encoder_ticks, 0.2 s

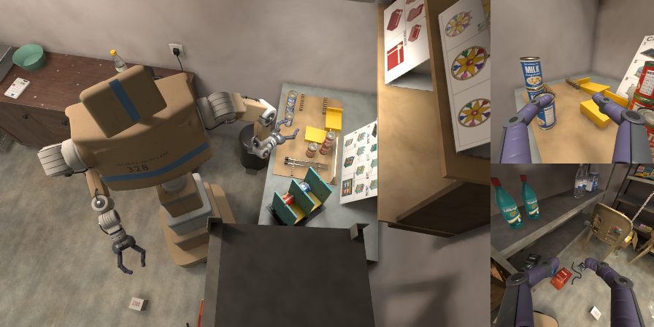R joints -35 0 2 112 -9 -19 85, 333 -250 990, 85 11 -52, 17 -98 6, 40, tips 0 -29 146, 0 28 147. L joints -20 47 -58 63 9 -97 -100, -89 678 957, -38 92 -9, 92 38 6, 64, tips 0 40 146, 0 -40 146. Torso joints 741. Base. Camera 645 144 2306, -41 15 -90, 36 93 -1
1655,2048,2068,3322,1948,1835,3016,40,0,-29,146,0,28,147,1818,2583,1394,2760,2151,940,909,64,0,40,146,0,-40,146,741,0,0,2048

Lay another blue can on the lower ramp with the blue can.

1655,2048,2068,3321,1948,1835,3016,40,0,-28,146,0,28,146,1861,2542,1371,2646,2124,953,897,64,0,40,146,0,-41,147,741,0,0,2048
